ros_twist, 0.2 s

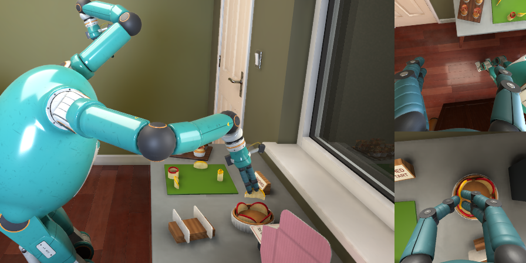R 589 -393 106, 38 -11 -92, -25 -97 1, 0, tips 0 -9 146, 12 9 147, -12 9 147. L 244 429 415, 35 -14 -93, -38 -92 0, 126, tips 0 75 145, 12 -74 147, -12 -74 147. Base. Camera 15 -1357 634, 35 89 -30, 94 -35 5

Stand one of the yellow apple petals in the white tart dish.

right_twist: {linear: {x: 0.008, y: -0.033, z: 0.000}, angular: {x: 0.01, y: -0.08, z: -0.25}}
right_gripper: {position: 0.000}
right_thumb: {thumb_x: 0.000, thumb_y: 0.000, thumb_z: 0.000}
right_index: {index_x: 0.000, index_y: 0.000, index_z: 0.000}
right_middle: {middle_x: 0.000, middle_y: 0.000, middle_z: 0.000}
left_twist: {linear: {x: 0.000, y: 0.000, z: 0.000}, angular: {x: 0.00, y: 0.00, z: 0.00}}
left_gripper: {position: 0.126}
left_thumb: {thumb_x: 0.000, thumb_y: 0.000, thumb_z: 0.000}
left_index: {index_x: 0.000, index_y: 0.000, index_z: 0.000}
left_middle: {middle_x: 0.000, middle_y: 0.000, middle_z: 0.000}
cmd_vel: {linear: {x: 0.000, y: 0.000}, angular: {z: 0.00}}
